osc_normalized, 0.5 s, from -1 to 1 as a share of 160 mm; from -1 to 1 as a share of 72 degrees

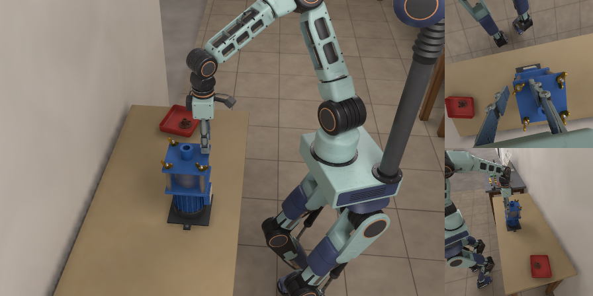R 424 -102 270, -1 -1 -100, 28 96 -1, 53. Base. Camera 649 969 1212, -19 -72 -66, -97 25 0

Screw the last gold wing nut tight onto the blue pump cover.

[0.002, 0.004, 0.003, 0.002, -0.002, 0.364, 0.24, 0.000, 0.000, 0.000]
